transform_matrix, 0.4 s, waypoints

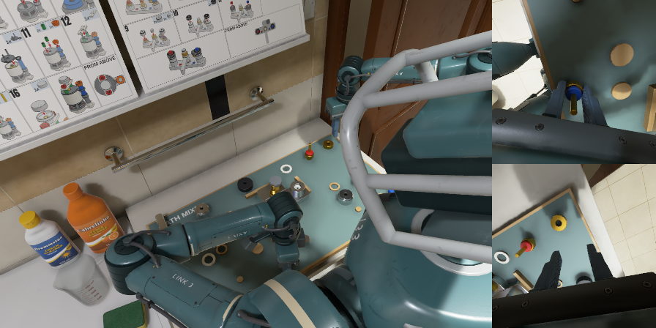R 525 -300 941, 0 0 -100, -26 -97 0, 42. L 295 76 873, 0 0 -100, 91 -42 0, 27. Base. Camera -57 310 1661, 63 -29 -72, -50 -86 -9
right matrix: 0.966 -0.259 0.001 0.525 -0.259 -0.966 0.001 -0.300 0.000 -0.001 -1.000 0.941; gripper: 0.042
left matrix: 0.421 0.907 0.002 0.295 0.907 -0.421 0.001 0.076 0.002 0.002 -1.000 0.873; gripper: 0.027
base: 0.000 0.000 0.000

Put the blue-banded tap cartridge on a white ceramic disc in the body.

left matrix: -0.032 0.999 0.002 0.319 0.999 0.032 0.001 0.052 0.001 0.002 -1.000 0.901; gripper: 0.000
